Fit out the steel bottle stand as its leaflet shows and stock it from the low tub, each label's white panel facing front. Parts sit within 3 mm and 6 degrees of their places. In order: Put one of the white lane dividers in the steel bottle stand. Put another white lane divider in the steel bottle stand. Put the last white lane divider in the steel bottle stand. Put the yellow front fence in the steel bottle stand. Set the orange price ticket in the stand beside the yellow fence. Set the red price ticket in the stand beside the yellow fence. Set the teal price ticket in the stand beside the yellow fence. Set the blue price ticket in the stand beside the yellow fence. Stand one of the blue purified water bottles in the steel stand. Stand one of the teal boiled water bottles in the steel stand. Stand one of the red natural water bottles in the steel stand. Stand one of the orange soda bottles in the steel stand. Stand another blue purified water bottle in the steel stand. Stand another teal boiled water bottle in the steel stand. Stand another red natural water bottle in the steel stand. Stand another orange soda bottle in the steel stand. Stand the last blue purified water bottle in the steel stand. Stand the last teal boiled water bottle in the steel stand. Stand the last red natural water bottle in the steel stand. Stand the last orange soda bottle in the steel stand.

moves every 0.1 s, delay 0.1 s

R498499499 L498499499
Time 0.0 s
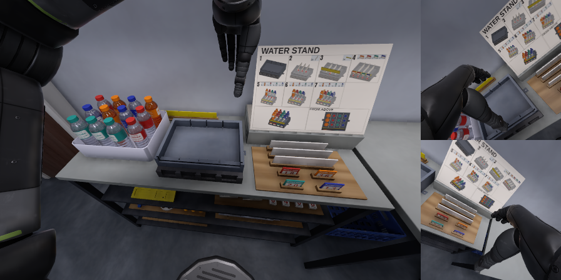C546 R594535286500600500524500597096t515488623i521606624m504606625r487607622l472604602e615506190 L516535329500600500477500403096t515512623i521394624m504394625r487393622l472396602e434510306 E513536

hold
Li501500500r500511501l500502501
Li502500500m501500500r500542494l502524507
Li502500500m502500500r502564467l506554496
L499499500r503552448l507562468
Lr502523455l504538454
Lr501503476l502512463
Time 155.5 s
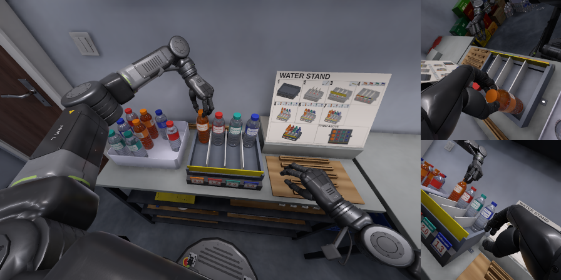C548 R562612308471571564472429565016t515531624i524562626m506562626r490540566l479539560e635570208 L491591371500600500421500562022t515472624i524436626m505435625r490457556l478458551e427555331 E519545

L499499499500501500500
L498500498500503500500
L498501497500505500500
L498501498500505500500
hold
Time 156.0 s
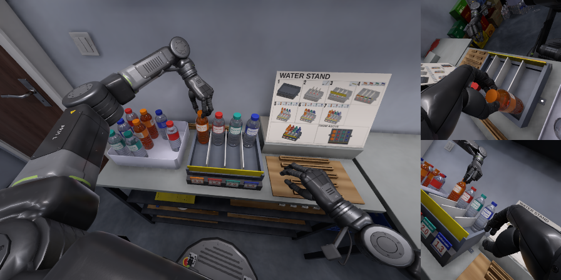C548 R562612308471571564472429565016t515531624i524562626m506562626r490540566l479539560e635570208 L491592370500600500425500566022t515472624i524436626m505435625r490457556l478458551e427556331 E519545

L499501499
L499501498
L499502499t502477492i498513496m500512496
L498500500t500492498i499504499m500504499
L498499501t500501500i500499500m500499500
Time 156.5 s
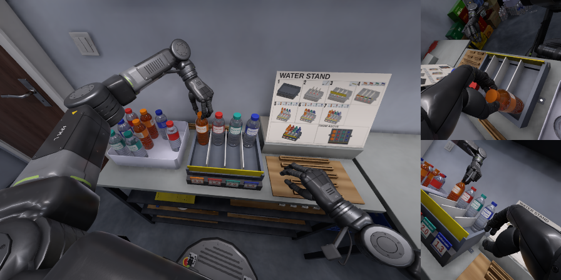C548 R562612308471571564472429565016t515531624i524562626m506562626r490540566l479539560e635570208 L490593370500600500425500566022t515472624i525436626m505434626r490457556l478458551e427556331 E519545

Lt500501500i500499500
Lt500501500i500498500m500498500
Lt500502500i500498500m500498500
Lt500505500i499494500m500495500r500501501l500501501
Lt500504500i499495499m501495499r501503503l500502504
Lt501502500m501496499r500502506l500501503
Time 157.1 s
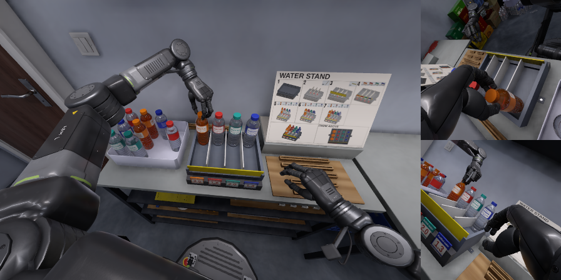C548 R562612308471571564472429565016t515531624i524562626m506562626r490540566l479539560e635570208 L490593371500600500425500566034t514478624i524429626m506428626r490459557l478459553e428556331 E519545

Li500499500m501500500r500501504l501502503
L499499499m500502500r500500503l501501504
Lt500499500i500501500r500500502l501501504
Lr500500502l500499503
Lr500500502l500500502
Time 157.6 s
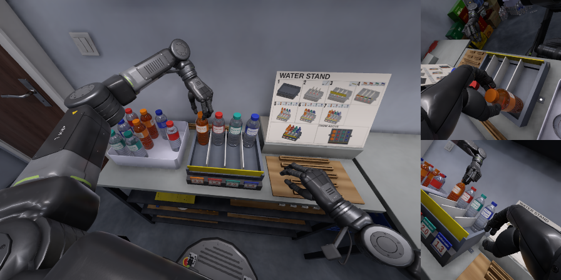C548 R562612308471571564472429565016t515531624i524562626m506562626r490540566l479539560e635570208 L490593371500600500425500566033t515477624i524429625m506429625r490460564l478461559e427556331 E519545

Lr500500502
Lr500500502
L499494499501496500500r500500502
L498483499501490500500
L493478502500480500500
L485482505500469500500e466492487
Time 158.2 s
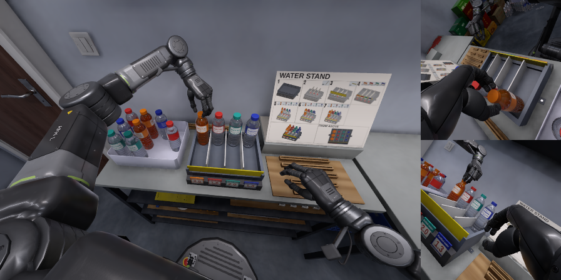C548 R562612308471571564472429565016t515531624i524562626m506562626r490540566l479539560e635570208 L488588371499600500414499551033t515477624i524429625m506429625r490460566l478461559e423555330 E519545

L478492507500461499500e456495482
L474499508500458499500
L474504509500459499500t500501500i500499500m500499500
L474505509500459500500
L475505509500458500500
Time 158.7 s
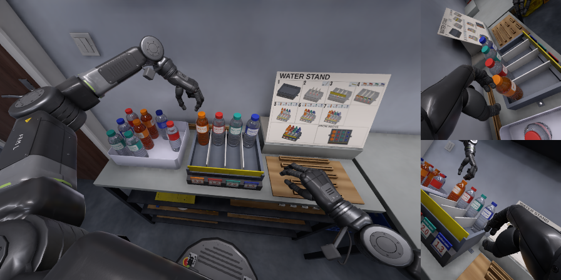C548 R562612309471571564472429565016t515531624i524562626m506562626r490540566l479539560e635571208 L478588376500600500401500489034t515478624i524429625m506428625r490460566l478461559e403554320 E519545

L475506509500458500500
L474506509501458500500e475495479
L474505509501459500500
L475505509500459500500
L476505510500459500500
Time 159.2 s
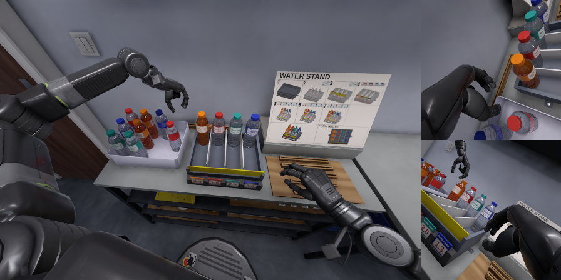C548 R562612309471571564472429565016t515531624i524562626m506562626r490540566l479539560e635571209 L463592381500600500439500421035t515478624i524428625m506428625r490460566l478461559e392553310 E519545

L475505510500458500500t500501500i500499500
L475506510500458500500
L475506510500458500500
L475506510500458500500e506496506
L475506510500458500500m500499500
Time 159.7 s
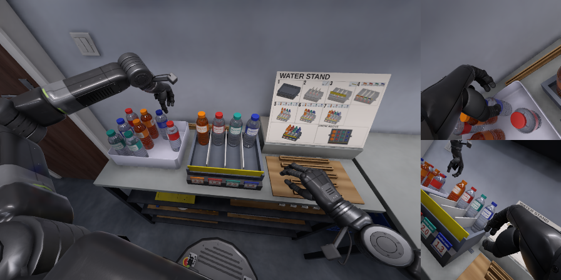C548 R562612309471571565472429565016t515531624i524562626m506562626r490540566l479539560e635571208 L452595386500600500499500400036t515479624i524428625m506428625r490460566l478461559e391553310 E519545

L474506510500458501500
L476506509500462501500
L477505509500469501500
L483504506500480500500
L491502503500491500500
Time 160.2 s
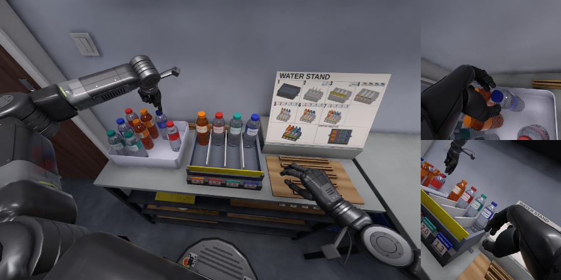C548 R562612309471571564472429565016t515531624i524562626m506562626r490540566l479539560e635571208 L440598391500600500554500416037t515479624i524427625m506427625r490460566l478461559e396553314 E519545

hold
hold
L501499499
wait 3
L501499499
hold
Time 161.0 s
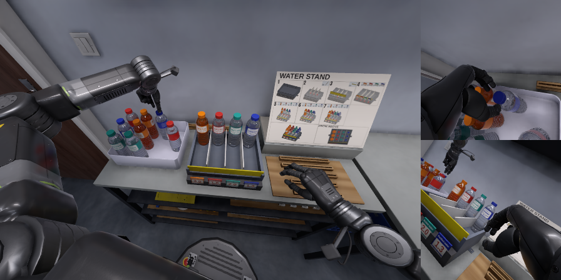C548 R562612309471571564472429565016t515531624i524562626m506562626r490540566l479539560e635571208 L440598391500600501556500417037t515479624i524427625m506427625r490460566l478461559e396553315 E519545

hold
hold
L500507500
L501515501499500500500
L501519501
L500515501t500497500i500502500m500503500
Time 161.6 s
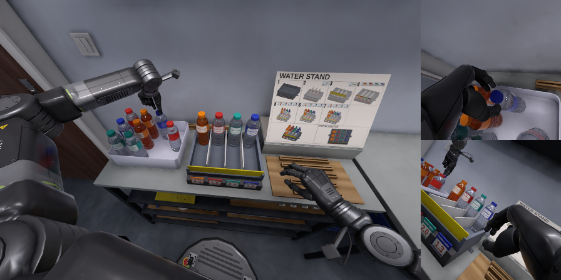C548 R562612309471571564472429565016t515531624i524562626m506562626r490540566l479539560e635571208 L440603391500600500556500417037t515479624i524427625m506427625r490460566l478461559e397555315 E519545

L500508500t500491500i500508500m500508500
L500502500t500488500i500512500m500512500
Lt500494500i500506500m500505500
Lt501493498i499501499m500502498r500500499l501500499
Lt502480493i498505498m500507496r500500497l501499498
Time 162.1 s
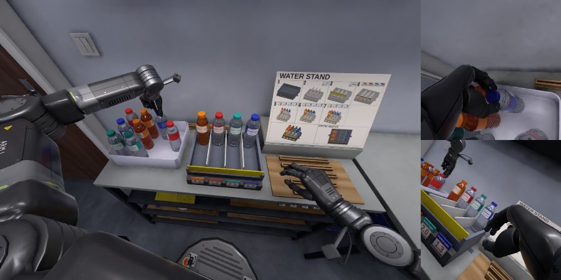C548 R562612309471571564472429565016t515531624i524562626m506562626r490540566l479539560e635571208 L440605391500600499556500417025t515473625i524434625m506432626r490460566l479461559e397555315 E519545

L500499499t503470488i498511496m499513494l501500497
Lt503473489i498513496m499514494r500500497l501500497
Lt502472489i498516495m499517493r500500497l501500498
L500495499500501500500r500500497l500500498
L500490500500504500500r500500497l500500498
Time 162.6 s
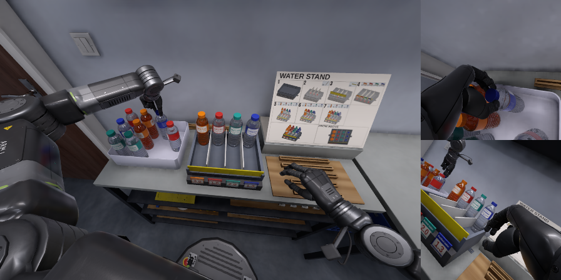C548 R562612309471571564472429565016t515531624i524562626m506562626r490540566l479539560e635571208 L440605391500600499556500417022t516470624i523434625m505433625r490460561l479461555e397555315 E519545

L500481500501508500500r500500497l500500498e494493495
L500473499501512500500e492490493
L501463498500517500500r500499498l500499498e491488491
L501455499500521500500
L500447500500526500500
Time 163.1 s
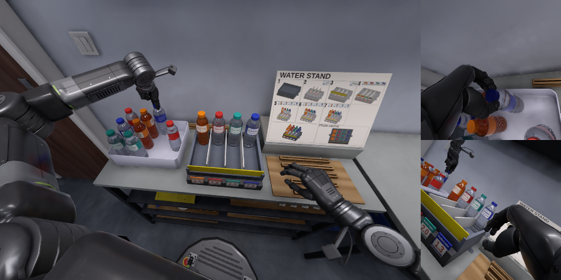C548 R563612309471571565472429565016t515531624i524562626m506562626r490540566l479539560e635571208 L440592391500600500534500406022t516471624i523434625m505433625r490460558l479460552e393551311 E519545

L500445499500528500500r500499499l500499499
L501441498500530500500
L504444496500530500500
L508451491500530500500t501471489r499499499l500499499
L514459486500530500500e501488498
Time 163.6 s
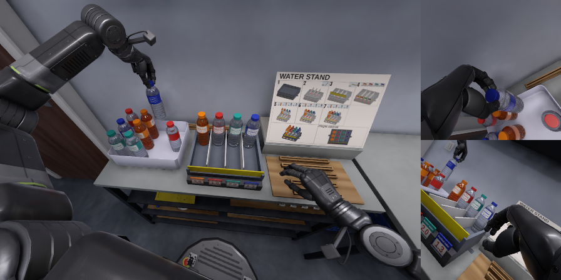C548 R562612309471571564472429565016t515531624i524562626m506562626r490540566l479539560e635571208 L441565390500600500485500401022t515471624i523434625m505433625r490459557l478459551e391546309 E519545

L520468479500531500500
L526475473500531500500
L531485467500530500500
L536491462500530499500
L539497461500529500500
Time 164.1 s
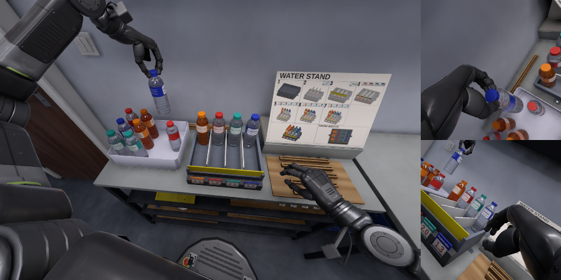C548 R562612308471571564472429565016t515531624i524562626m506562626r490540566l479539560e635570208 L456555374500600500433500426022t515471624i523434625m505433625r490458556l478458551e391543309 E519545

L541500461500530500500
L544502463499530500500e509500509
L546504467499530500500e513499512
L549506472499530500500e520497517
L550509476499530500500e525500521
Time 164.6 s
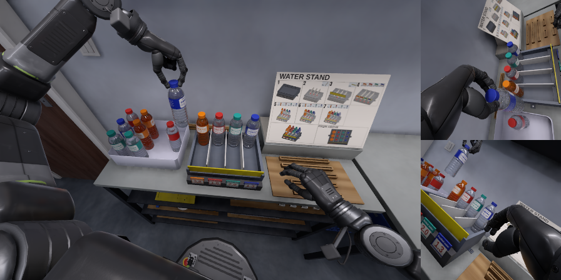C548 R562612309471571564472429565016t515531624i524562626m506562626r490540566l479539560e635571209 L476557359499600500406499465022t515471624i523434625m505433625r490458556l478458551e397543314 E519545

L552510480499530499500e532501524
L554511483499530499500e538502525
L554513485500530500500e543503526
L554511485500530500500e548504525
L554512485500530499500e552506523
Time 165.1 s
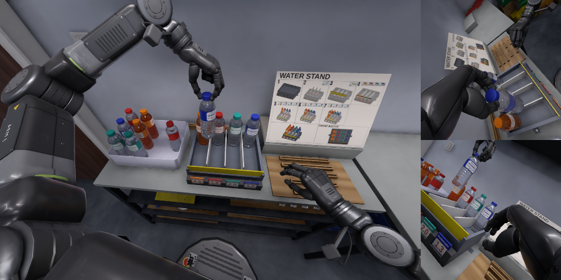C548 R562612308471571564472429565016t515531624i524562626m506562626r490540566l479539560e635570208 L503563350499600500402499517022t515471624i523434625m505433625r490458556l478458551e416544326 E519545

L554512486500529499500e557503520
L553510490500529500500
L552509493500529500500
L548509498500527499500
L543510501501525499500
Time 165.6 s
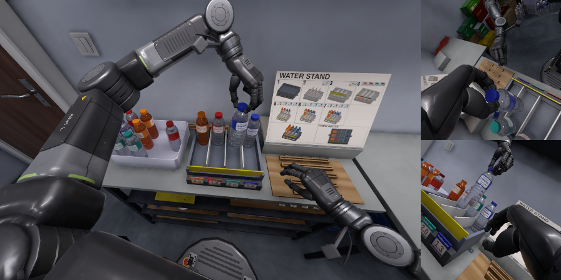C548 R562612308471571564472429565016t515531624i524562626m506562626r490540566l479539560e634571208 L529569346500600499422500563022t515471624i523434625m505433625r490458556l478458551e448546333 E519545

L535514504501521499500
L527516506501516500500
L517521507500511500500
L511525506500507500500e522506495
L504527504t501471489m501516494r500499499
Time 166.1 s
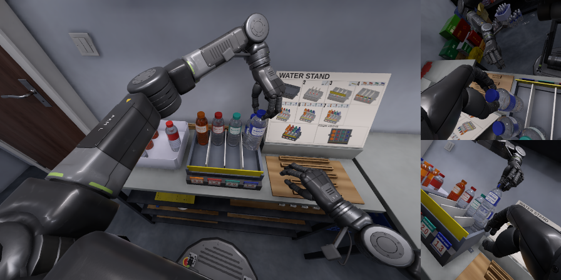C548 R562612308471571564472429565016t515531624i524562626m506562626r490540566l479539560e634570208 L543580349500600499442501581022t515471624i523434625m505433625r490458556l478458551e469549331 E519545

L500525502501501500500
L498521500
L498516500
L499509500
L499505500
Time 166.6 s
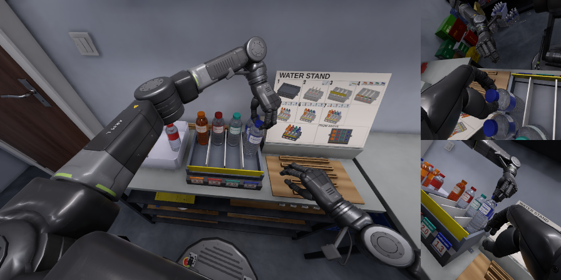C548 R562612308471571564472429565016t515531624i524562626m506562626r490540566l479539560e634570208 L543591350500600500442500582022t512471624i523435625m507432626r490457556l478458551e469554331 E519545

L499501500
Lt505471489
hold
hold
hold
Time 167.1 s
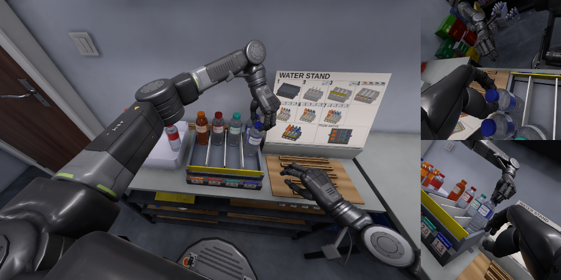C548 R562612308471571564472429565016t515531624i524562626m506562626r490540566l479539560e634570208 L543591350500600500442500582022t513471624i523435625m507432626r490457556l478458551e469554331 E519545

hold
L497497499
hold
Lt506471489m498517493
hold
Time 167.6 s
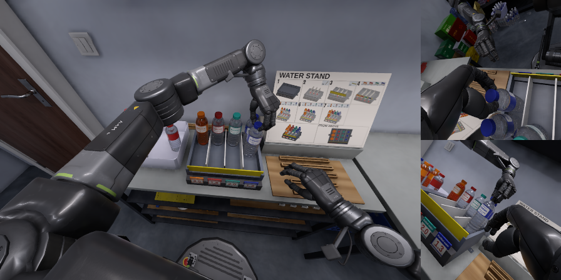C548 R562612308471571564472429565016t515531624i524562626m506562626r490540566l479539560e634570208 L543591350500600500442500582022t513471624i523435625m507433626r490457556l478458551e469554331 E519545

hold
L498499499500497500500
L498500499500495500500
L497501500500494500500
L498501500500494499500
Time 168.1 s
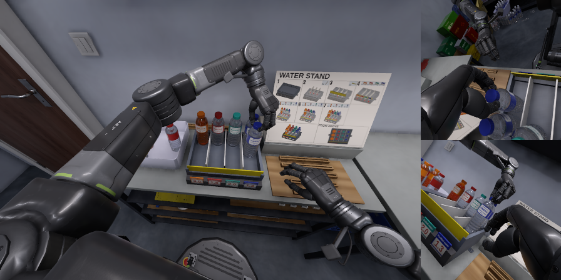C548 R562612308471571564472429565016t515531624i524562626m506562626r490540566l479539560e634570208 L543592350499600500437500578022t516471624i523435625m505434625r490457556l478458551e466555332 E519545

L498502500500496499500
L499502499t502470488
L499502499
L499502499500500500500t501477492i499510497m500511495
L498501500t500492498i500504499m500504499
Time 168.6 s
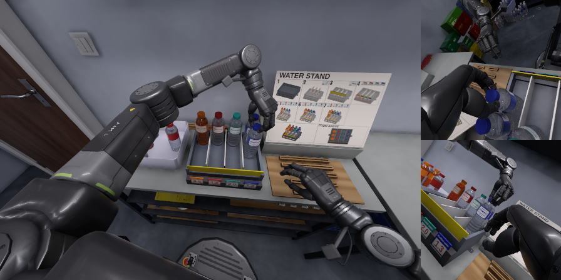C548 R562612308471571564472429565016t515531624i524562626m506562626r490540566l479539560e634570208 L543594350500600500435500576022t515471624i523435625m505434625r490457556l478458551e465557332 E519545

L497500501t500501500i500499500m500499500
Lt500501500i500499500m500499500
Lt500502500i499498500m500498500
Lt500502500i500498500m500498500
Lt500504500i500496500m500496500
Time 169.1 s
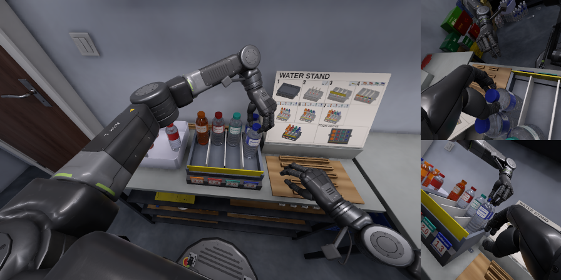C548 R562612308471571564472429565016t515531624i524562626m506562626r490540566l479539560e634570208 L542594351500600500435500576029t515475624i523431625m505430626r490457556l478458551e465557332 E519545

hold
Li500497500m500498500
Lm500501500
Li499500500
Li500502500r500501502l500501501
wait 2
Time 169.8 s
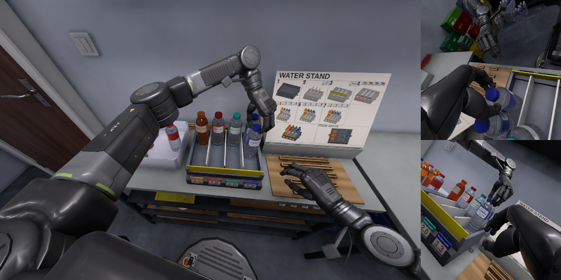C548 R562612308471571564472429565016t515531624i524562626m506562626r490540566l479539560e634570208 L542594351500600500435500576034t515477624i524429626m505429626r490458557l478459552e465557332 E519545

L499497498r500500502l500500501
L500496497t500497500i500503500m501503500r500501509l501502508
L500496497t500492500i500509500m501509500
Lt500496500i500504500m501503500r500501506
Lt500492498i500503499m500503498r500500501l501500501
Lt501481494i499507497m500507496r500500497l501499498
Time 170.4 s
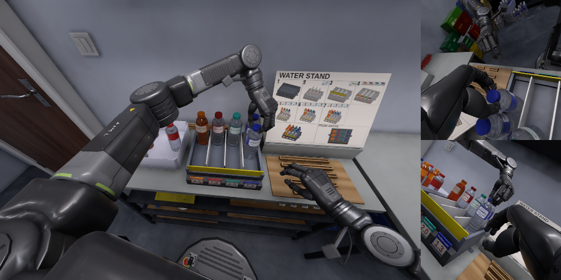C548 R562612308471571564472429565016t515531624i524562626m506562626r490540566l479539560e634570208 L543593350500600500435500576026t515474625i524433626m506433626r490460566l479461559e465556332 E519545

Lt503471489i498513495m500513494
Li498514495m500514494r500500497l501500497
L499496499t503472489i498516495m499516494r500500497l500500498
L499494499l500500498
L499493499500502500500m499515494r500500497l500500498
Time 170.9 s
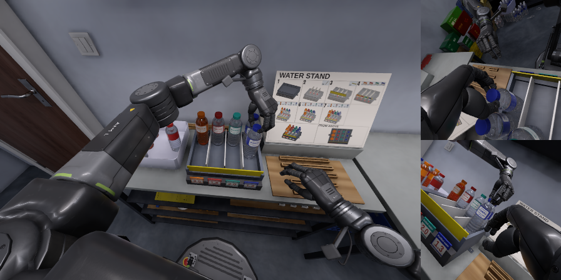C548 R562612308471571564472429565016t515531624i524562626m506562626r490540566l479539560e634570208 L543592350500600500435500576022t516471624i524434625m506434625r490460561l479460555e465556332 E519545

L499494499500504500500r500500497l500499498
L499495499500506500500
L499496499500506500500r500499497l500499498
L499497499500506500500
L499498499500506500500
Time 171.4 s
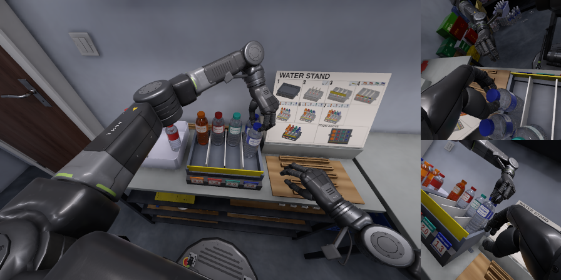C548 R562612308471571564472429565016t515531624i524562626m506562626r490540566l479539560e634570208 L543591350500600499443500582022t516471624i524434625m506434625r490459557l478459552e468555331 E519545

Lr500499499l500499499
hold
hold
L498498499500501500500r499499499
L498499500
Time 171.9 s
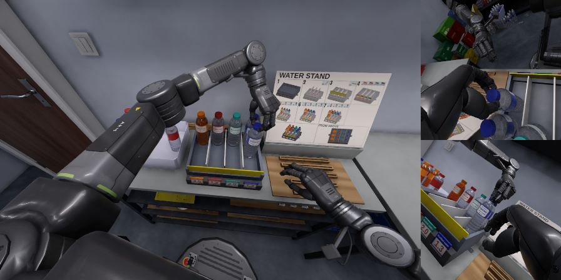C548 R562612308471571564472429565016t515531624i524562626m506562626r490540566l479539560e634570208 L543591350499600499446500584022t516471624i524434625m506434625r490458556l478458551e470555331 E519545

L499500500500502500500
L499500500
L499500500
hold
L498500499
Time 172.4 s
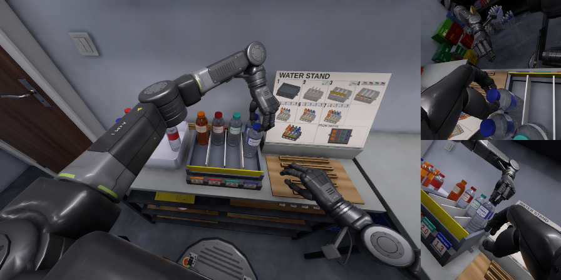C548 R562612308471571564472429565016t515531624i524562626m506562626r490540566l479539560e634570208 L543592350499600499447500585022t516471624i524434625m506434625r490458556l478458551e471555331 E519545

L498502499t502479493i498511497m500511496
L497501500t501493498i499504499m500504499
L497499501t500501500i500499500m500499500
Lt500501500i500499500m500499500
Lt500501500i500498500m500498500
